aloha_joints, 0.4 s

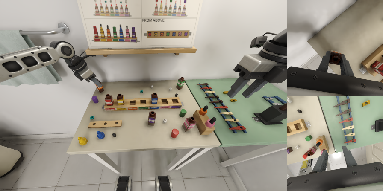R joints 103 75 -81 119 -77 107 -134, 350 -319 172, 0 0 -100, 0 -100 0, 42. L joints 87 52 -88 85 94 -70 -18, 548 252 61, 22 -26 -94, -77 -64 0, 28. Torso joints 366. Base. Head 0 45. Camera 122 0 392, 71 0 -71, 0 -100 0
[1.520, 0.908, -1.536, 1.477, 1.649, -1.230, -0.321, 0.25, 1.791, 1.302, -1.418, 2.069, -1.338, 1.860, -2.335, 0.38, 0.366, 0.000, 0.000, 0.000, -0.003, 0.785]

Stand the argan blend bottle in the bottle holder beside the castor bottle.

[1.644, 1.050, -1.505, 1.689, 1.719, -1.358, -0.287, 0.00, 1.787, 1.303, -1.420, 2.070, -1.341, 1.856, -2.336, 0.38, 0.368, 0.000, 0.000, 0.000, -0.004, 0.785]
